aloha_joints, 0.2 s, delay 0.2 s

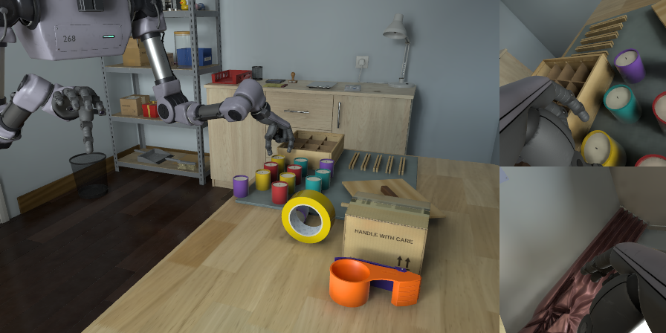R joints -17 9 140 146 36 -149, 475 -245 296, 80 -29 -53, 53 -7 84, 96, tips 15 -12 123, 26 105 124, 5 106 125, -16 106 122, -40 102 103. L joints 9 4 94 -31 -89 67, 474 393 86, 0 0 -100, -33 -94 0, 35, tips 15 -12 124, 24 -81 126, 5 -44 74, -11 -40 66, -27 -38 59. Torso joints 459. Base. Camera 1226 -632 496, -61 71 -35, 76 65 -2
[0.159, 0.071, 1.634, -0.533, -1.555, 1.177, 0.37, 0.015, -0.012, 0.124, 0.024, -0.081, 0.126, 0.005, -0.044, 0.074, -0.011, -0.040, 0.066, -0.027, -0.038, 0.059, -0.299, 0.157, 2.449, 2.545, 0.626, -2.604, 1.00, 0.015, -0.012, 0.123, 0.026, 0.105, 0.124, 0.005, 0.106, 0.125, -0.016, 0.106, 0.122, -0.040, 0.102, 0.103, 0.459, 0.000, 0.000, 0.000]

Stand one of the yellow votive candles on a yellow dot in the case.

[0.146, 0.067, 1.625, -0.537, -1.535, 1.186, 0.37, 0.015, -0.012, 0.124, 0.023, -0.081, 0.126, 0.005, -0.044, 0.074, -0.012, -0.041, 0.065, -0.027, -0.038, 0.059, -0.300, 0.158, 2.450, 2.545, 0.627, -2.603, 1.00, 0.015, -0.012, 0.123, 0.026, 0.105, 0.124, 0.005, 0.106, 0.125, -0.016, 0.106, 0.122, -0.040, 0.102, 0.103, 0.459, 0.000, 0.000, 0.000]
